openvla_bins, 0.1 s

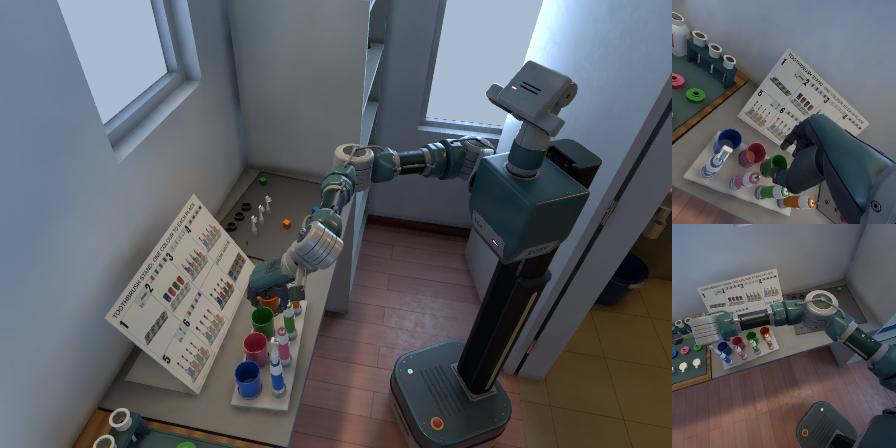R -145 180 944, -4 74 67, -98 -14 10, 17, tips 15 24 124, 15 69 125, 7 43 74, -10 40 66, -22 40 59. Base. Camera 1002, 2 -75 -66

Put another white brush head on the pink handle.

124 119 144 129 130 130 45 128 128 128 128 128 128 128 128 128 128 128 128 128 128 128 128 128 128
